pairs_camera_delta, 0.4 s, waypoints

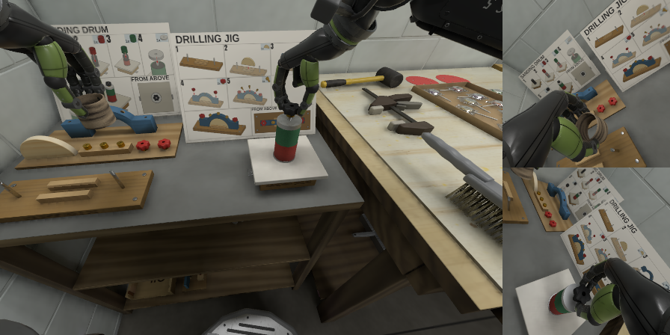R 85 -128 395, 0 72 70, -66 -52 54, 27, tips 15 24 124, 24 67 126, 6 65 126, -10 43 55, -22 42 50. L -283 -114 331, -1 71 70, 17 70 -70, 45, tips 15 -18 124, 21 -78 125, 4 -79 125, -12 -73 122, -28 -75 109. Base. Head 7 45. Camera 321, 0 -71 -70

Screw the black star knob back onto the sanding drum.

R: position x=+0 y=+6 z=+6 rotation rx=+0.1 ry=+1.0 rz=+1.1 grip=-14 thumb thumb_x=+1 thumb_y=+15 thumb_z=-4 index index_x=-1 index_y=-9 index_z=-2 middle middle_x=+0 middle_y=-6 middle_z=-2 ring ring_x=+0 ring_y=+0 ring_z=+0 little little_x=+0 little_y=+0 little_z=+0 | L: position x=+0 y=+0 z=+0 rotation rx=+0.1 ry=+0.6 rz=+0.2 grip=-15 thumb thumb_x=+2 thumb_y=-13 thumb_z=-2 index index_x=+0 index_y=+9 index_z=-1 middle middle_x=+0 middle_y=+5 middle_z=-1 ring ring_x=+0 ring_y=+0 ring_z=+0 little little_x=+0 little_y=+0 little_z=+0 | base forward=+0 left=+0 turn_left=+0.0
